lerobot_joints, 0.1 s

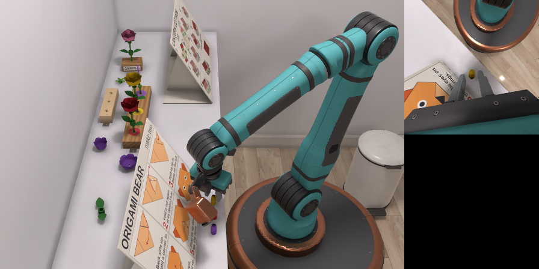R joints -36 -19 132 -5 76 -27, 342 183 45, -8 -16 -98, -90 43 0, 28. Base. Camera 297 1019 1048, 7 -74 -67, -100 -10 0
{"j1.pos": -36.1, "j2.pos": -19.4, "j3.pos": 132.1, "j4.pos": -4.8, "j5.pos": 76.3, "j6.pos": -26.8, "grip.pos": 26, "forward.pos": 0.0, "left.pos": 0.0, "turn_left.pos": 0.0}

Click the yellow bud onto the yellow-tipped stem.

{"j1.pos": -36.1, "j2.pos": -19.3, "j3.pos": 132.5, "j4.pos": -4.8, "j5.pos": 75.7, "j6.pos": -26.8, "grip.pos": 26, "forward.pos": 0.0, "left.pos": 0.1, "turn_left.pos": 0.0}
